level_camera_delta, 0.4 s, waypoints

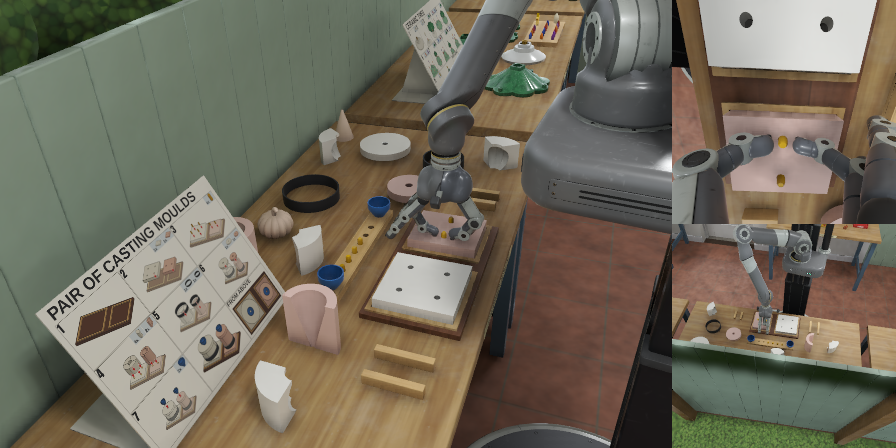R 185 755 1102, 0 100 0, -92 0 40, 22, tips 0 -24 157, 30 111 168, 0 21 160, -30 111 168. Base. Camera 1619, -4 54 84, 100 7 0

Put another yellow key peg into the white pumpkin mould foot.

R486478498500502500501t500501500i500515488m500502500r500514489
